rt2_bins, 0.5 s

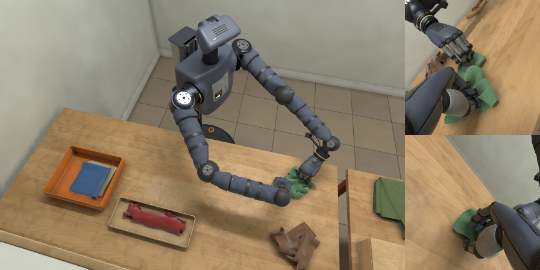R 618 -170 24, 18 9 -98, -45 89 0, 27, tips 15 26 124, 21 68 125, 4 68 125, -13 69 122, -28 71 109. L 656 -21 18, -2 -13 -99, 14 98 -13, 0, tips 15 -35 126, 23 -50 125, 3 -49 127, -13 -47 122, -28 -49 109. Base. Camera 627 -724 1219, -35 40 -85, 76 64 -1

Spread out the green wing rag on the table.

0 128 128 122 128 128 130 183 128 128 128 128 128 128 128 128 128 128 128 128 128 128 128 128 128 128 128 128 128 255 128 128 128 128 128 128 128 128 128 128 128 128 128 128 128 128 128 128
